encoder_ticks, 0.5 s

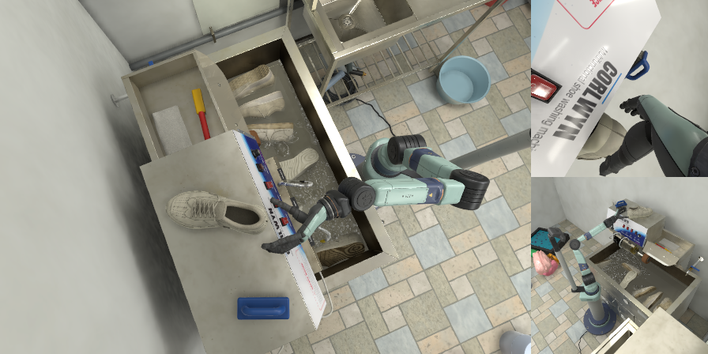R joints 62 -34 79 76 -85 -26 38, 423 503 806, 98 21 2, -21 97 9, 96, tips 15 -13 123, 21 106 124, 4 106 126, -12 106 122, -27 101 104. Camera 424 536 1627, 7 -17 -98, -93 -38 0
2755,1666,2945,2909,1078,1751,2477,96,15,-13,123,21,106,124,4,106,126,-12,106,122,-27,101,104

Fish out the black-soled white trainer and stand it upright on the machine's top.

2560,1616,2767,2981,985,1736,2596,96,15,-12,122,21,106,124,4,106,125,-12,106,122,-28,104,102
